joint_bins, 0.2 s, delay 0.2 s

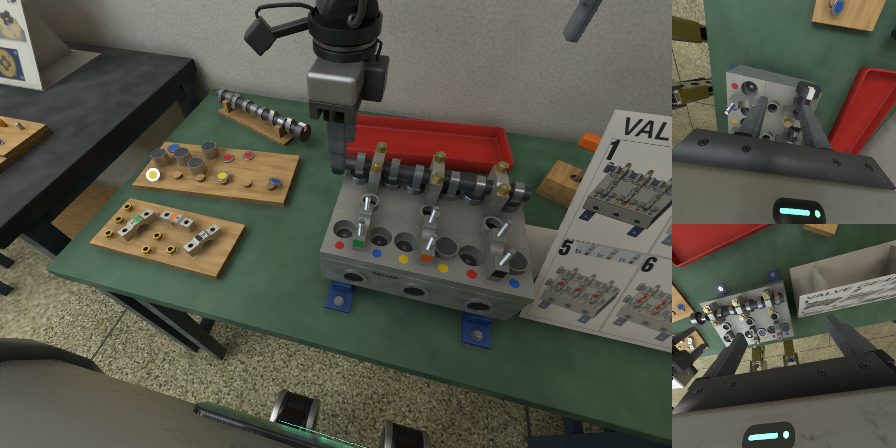R joints 128 33 -108 82 -60 98 -134, 468 -178 350, 0 0 -100, 0 -100 0, 110. L joints 122 25 -119 101 -63 72 -26, 426 90 203, 0 0 -100, 100 0 0, 45. Torso joints 378. Base. Head 14 53. Camera 111 18 462, 58 15 -80, 25 -97 0

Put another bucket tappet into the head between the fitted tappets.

128 128 128 128 128 128 128 255 124 144 117 119 122 125 104 107 128 128 128 128 128 128
